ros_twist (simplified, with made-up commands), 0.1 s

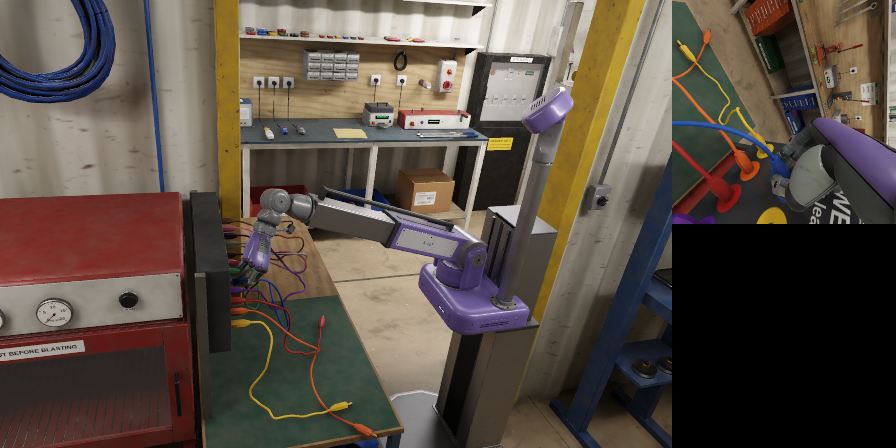R 832 187 390, 52 -18 -84, 1 98 -21, 15, tips 14 32 121, 23 62 123, 5 63 122, -8 29 64, -17 31 56. Base. Camera 967 1343 1157, -28 -85 -45, -96 28 8

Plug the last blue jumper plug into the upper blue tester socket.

twist: {linear: {x: 0.009, y: -0.003, z: -0.004}, angular: {x: 0.00, y: 0.00, z: 0.00}}
gripper: {position: 0.000}
thumb: {thumb_x: 0.015, thumb_y: 0.075, thumb_z: -0.065}
index: {index_x: -0.008, index_y: -0.048, index_z: -0.026}
middle: {middle_x: 0.000, middle_y: -0.048, middle_z: -0.029}
ring: {ring_x: 0.000, ring_y: 0.000, ring_z: 0.000}
little: {little_x: 0.000, little_y: 0.000, little_z: 0.000}
cmd_vel: {linear: {x: 0.000, y: 0.000}, angular: {z: 0.00}}
